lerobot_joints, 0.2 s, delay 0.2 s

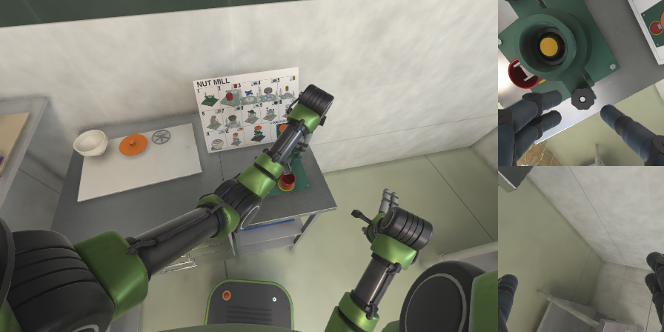R joints 29 -21 141 0 -109 0, 388 -392 107, 69 -38 -62, 55 -30 78, 126, tips 0 -75 146, 12 74 147, -12 74 147. L joints -36 43 71 -9 -78 -167, 629 -164 154, -5 2 -100, 92 -38 -6, 39, tips 0 29 145, 12 -27 147, -12 -27 147. Torso joints 685. Base. Camera 103 3 778, 54 4 -84, 7 -100 0
{"right_j1.pos": 29.3, "right_j2.pos": -20.5, "right_j3.pos": 140.7, "right_j4.pos": 0.1, "right_j5.pos": -108.5, "right_j6.pos": -0.5, "right_grip.pos": 100, "right_thumb_x.pos": 0.0, "right_thumb_y.pos": -74.9, "right_thumb_z.pos": 145.6, "right_index_x.pos": 11.5, "right_index_y.pos": 73.7, "right_index_z.pos": 146.7, "right_middle_x.pos": -11.5, "right_middle_y.pos": 73.7, "right_middle_z.pos": 146.7, "left_j1.pos": -36.3, "left_j2.pos": 43.0, "left_j3.pos": 70.9, "left_j4.pos": -8.6, "left_j5.pos": -78.1, "left_j6.pos": -166.9, "left_grip.pos": 31, "left_thumb_x.pos": 0.0, "left_thumb_y.pos": 28.6, "left_thumb_z.pos": 145.4, "left_index_x.pos": 11.5, "left_index_y.pos": -27.1, "left_index_z.pos": 146.6, "left_middle_x.pos": -11.5, "left_middle_y.pos": -27.1, "left_middle_z.pos": 146.6, "t1.pos": 685.1, "forward.pos": 0.0, "left.pos": 0.0, "turn_left.pos": 0.0}

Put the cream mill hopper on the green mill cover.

{"right_j1.pos": 29.2, "right_j2.pos": -20.5, "right_j3.pos": 140.7, "right_j4.pos": 0.0, "right_j5.pos": -108.6, "right_j6.pos": -0.4, "right_grip.pos": 100, "right_thumb_x.pos": 0.0, "right_thumb_y.pos": -74.8, "right_thumb_z.pos": 145.6, "right_index_x.pos": 11.5, "right_index_y.pos": 73.6, "right_index_z.pos": 146.8, "right_middle_x.pos": -11.5, "right_middle_y.pos": 73.6, "right_middle_z.pos": 146.8, "left_j1.pos": -31.2, "left_j2.pos": 39.2, "left_j3.pos": 84.2, "left_j4.pos": -11.4, "left_j5.pos": -87.7, "left_j6.pos": -165.3, "left_grip.pos": 88, "left_thumb_x.pos": 0.0, "left_thumb_y.pos": 68.0, "left_thumb_z.pos": 145.6, "left_index_x.pos": 11.5, "left_index_y.pos": -67.3, "left_index_z.pos": 146.9, "left_middle_x.pos": -11.5, "left_middle_y.pos": -67.2, "left_middle_z.pos": 147.0, "t1.pos": 685.1, "forward.pos": 0.0, "left.pos": 0.0, "turn_left.pos": 0.0}
